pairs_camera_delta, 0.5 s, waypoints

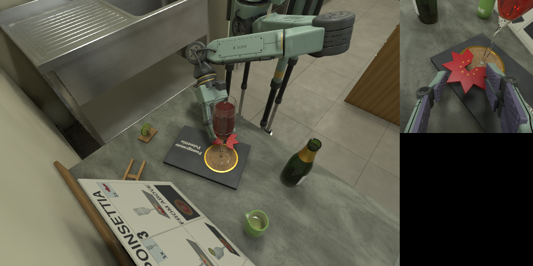R 71 -10 651, 30 95 3, -89 29 -36, 57. Base. Camera 1434, -4 -60 -80

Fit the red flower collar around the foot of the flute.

position x=-11 y=+30 z=-15 grip=-10 | base forward=+0 left=+0 turn_left=+0.0
